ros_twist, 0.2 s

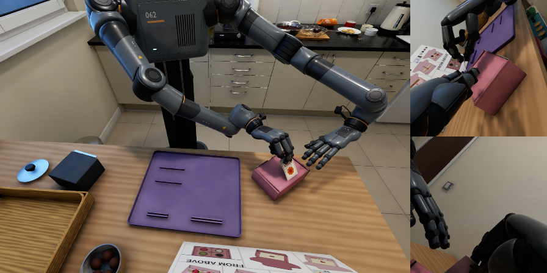R 596 271 977, 71 23 -66, 63 20 75, 0, tips 17 40 123, 24 54 124, 6 52 125, -13 41 61. L 609 436 929, 26 -14 -96, -16 97 -18, 28, tips 58 -103 74, 33 -142 96, 6 -153 101, -22 -144 97. Camera 884 -88 1481, -66 18 -73, 27 96 -1

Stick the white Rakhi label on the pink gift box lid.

right_twist: {linear: {x: -0.030, y: -0.013, z: -0.062}, angular: {x: 0.01, y: -0.13, z: -0.01}}
right_gripper: {position: 0.000}
right_thumb: {thumb_x: 0.000, thumb_y: 0.000, thumb_z: 0.000}
right_index: {index_x: 0.000, index_y: 0.000, index_z: 0.000}
right_middle: {middle_x: 0.000, middle_y: 0.000, middle_z: 0.000}
right_ring: {ring_x: 0.000, ring_y: 0.000, ring_z: 0.000}
left_twist: {linear: {x: 0.057, y: -0.160, z: -0.041}, angular: {x: 0.05, y: -0.09, z: -0.03}}
left_gripper: {position: 0.028}
left_thumb: {thumb_x: 0.000, thumb_y: 0.000, thumb_z: 0.000}
left_index: {index_x: 0.000, index_y: 0.000, index_z: 0.000}
left_middle: {middle_x: 0.000, middle_y: 0.000, middle_z: 0.000}
left_ring: {ring_x: 0.000, ring_y: 0.000, ring_z: 0.000}
